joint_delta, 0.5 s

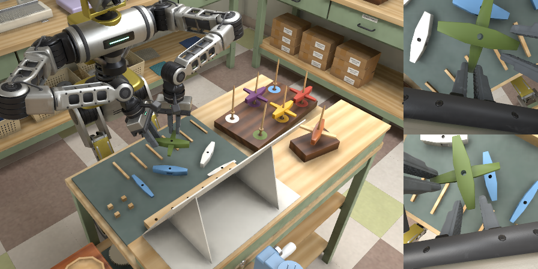R joints 99 42 -105 124 -105 60 42, 407 -67 107, 29 30 -91, 71 -70 0, 29. L joints 99 20 -101 103 -86 75 38, 406 9 109, 6 -9 -99, -70 -71 2, 11. Torso joints 384. Base. Camera 1229 -530 964, -58 46 -67, 62 78 0

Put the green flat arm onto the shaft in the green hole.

R533549517537546546523500 L500502500499501500498489 B500500500
